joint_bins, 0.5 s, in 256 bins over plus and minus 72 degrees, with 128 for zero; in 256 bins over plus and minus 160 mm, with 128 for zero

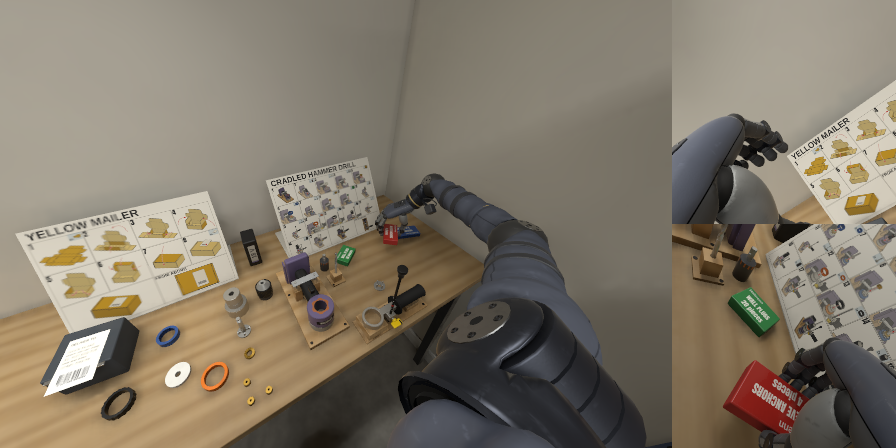R joints 30 73 -27 55 111 -73 -75, 470 -616 940, -1 0 -100, 76 65 -1, 45, tips 15 17 124, 21 77 125, 4 77 126, -13 77 122, -28 74 109. L joints 92 49 -44 112 65 -93 41, 542 206 1347, 37 -8 -93, -91 19 -38, 73, tips 15 -3 125, 21 -91 126, 4 -90 126, -12 -91 122, -27 -89 109. Torso joints 749. Base. Head -40 38. Camera 116 -56 1473, 60 -51 -62, -64 -77 0

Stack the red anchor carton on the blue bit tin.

114 138 127 136 122 166 185 81 128 128 128 128 128 128 128 128 128 128 128 128 128 128 128 128 128 128 128 128 128 128 194 128 128 128 128 128 128 128 128 128 128 128 128 128 128 128 128 128 128 128 128 128
